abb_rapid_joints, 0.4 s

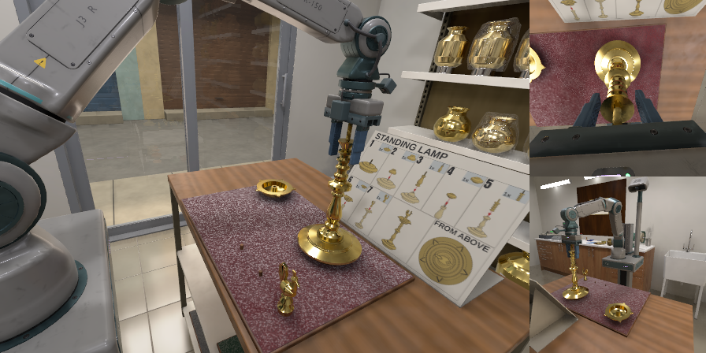R joints -22 39 -38 79 24 71 163, 640 -11 271, 0 0 -100, -2 -100 0, 53. Torso joints 547. Camera 197 -387 447, 49 77 -40, 85 -52 6
MoveAbsJ [-22.3,38.6,-38.2,78.7,24.0,71.0,163.3], vmax, fine, tool0;
g_MoveTo 53.0;
Set_torso [547.1];

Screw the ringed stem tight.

MoveAbsJ [-16.8,36.4,-28.4,78.5,17.3,69.5,124.0], vmax, fine, tool0;
